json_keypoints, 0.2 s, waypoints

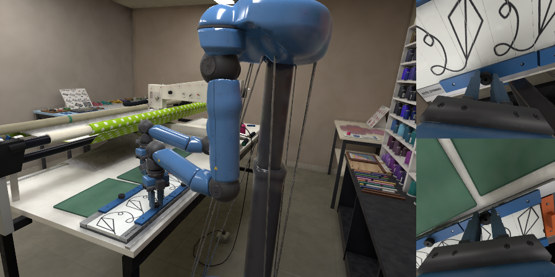R 454 -174 930, 1 0 -100, -50 -87 0, 25. L 317 82 903, 0 0 -100, -70 -71 0, 26. Base. Camera 11 974 1422, 12 -96 -25, -99 -13 5
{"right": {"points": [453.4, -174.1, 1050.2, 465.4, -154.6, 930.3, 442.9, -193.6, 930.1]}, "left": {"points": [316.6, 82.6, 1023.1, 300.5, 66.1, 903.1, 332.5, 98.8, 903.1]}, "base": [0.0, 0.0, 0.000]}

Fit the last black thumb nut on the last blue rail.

{"right": {"points": [415.3, -182.7, 1045.9, 420.1, -165.0, 925.9, 410.3, -201.3, 926.0]}, "left": {"points": [316.6, 82.8, 1021.9, 303.4, 69.3, 901.9, 329.4, 95.9, 901.8]}}
